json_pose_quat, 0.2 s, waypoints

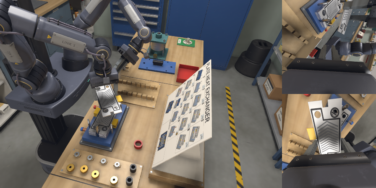R 389 -173 168, 0 0 -100, -81 -58 0, 79. L 376 10 176, -48 -63 -62, -38 -49 79, 16. Base. Camera 668 -753 756, -15 72 -67, 97 24 4
{"right": {"position": [0.389, -0.173, 0.168], "rotation": [0.001, 0.889, -0.458, -0.001], "gripper": 0.079}, "left": {"position": [0.376, 0.010, 0.176], "rotation": [0.415, 0.851, -0.290, -0.139], "gripper": 0.016}, "base": [0.000, 0.000, 0.000]}

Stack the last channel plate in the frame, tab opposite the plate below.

{"right": {"position": [0.390, -0.186, 0.150], "rotation": [-0.001, 0.815, -0.579, -0.002], "gripper": 0.069}, "left": {"position": [0.366, 0.018, 0.166], "rotation": [0.314, 0.852, -0.393, -0.142]}}
